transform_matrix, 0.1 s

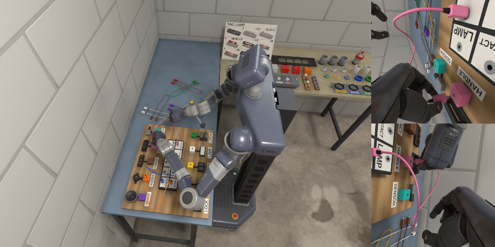R 426 -130 165, 47 -56 -68, 76 65 -1, 13, tips 15 27 124, 15 66 125, 6 43 74, -10 40 66, -21 39 60. L 535 7 81, 72 -15 -68, 20 98 -1, 1, tips 16 -37 124, 16 -60 125, 7 -45 62, -10 -43 56, -22 -42 51. Base. Camera 241 778 1289, 7 -61 -79, -99 -12 0
right matrix: -0.445 0.761 0.472 0.426 0.514 0.649 -0.562 -0.130 -0.733 -0.008 -0.680 0.165; gripper: 0.013; thumb: 0.015 0.027 0.124; index: 0.015 0.066 0.125; middle: 0.006 0.043 0.074; ring: -0.010 0.040 0.066; little: -0.021 0.039 0.060
left matrix: -0.668 0.202 0.716 0.535 0.134 0.979 -0.152 0.007 -0.732 -0.005 -0.681 0.081; gripper: 0.001; thumb: 0.016 -0.037 0.124; index: 0.016 -0.060 0.125; middle: 0.007 -0.045 0.062; ring: -0.010 -0.043 0.056; little: -0.022 -0.042 0.051
base: 0.000 0.000 0.000

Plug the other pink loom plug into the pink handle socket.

right matrix: -0.439 0.765 0.471 0.426 0.515 0.644 -0.566 -0.131 -0.736 -0.006 -0.677 0.165; gripper: 0.012; thumb: 0.016 0.028 0.124; index: 0.016 0.066 0.125; middle: 0.006 0.044 0.074; little: -0.022 0.039 0.059
left matrix: -0.666 0.202 0.718 0.535 0.133 0.979 -0.152 0.008 -0.734 -0.005 -0.680 0.079; gripper: 0.000; thumb: 0.017 -0.054 0.118; index: 0.019 -0.041 0.118; little: -0.021 -0.041 0.051
